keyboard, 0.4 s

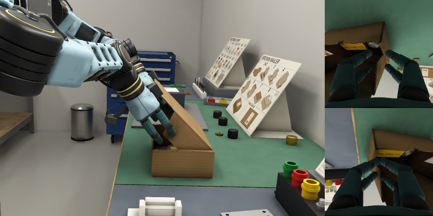R 15 247 806, 54 79 29, -30 -15 94, 0, tips 18 -5 131, 19 8 131, -19 6 131, -19 -10 131. L 7 249 1024, 55 79 -26, 24 15 96, 28, tips 19 22 131, 19 -22 131, -19 -22 131, -19 22 131. Base. Camera 357, 1 22 98, 100 -4 0

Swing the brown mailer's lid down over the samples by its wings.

L> a21 r33 w23 e12
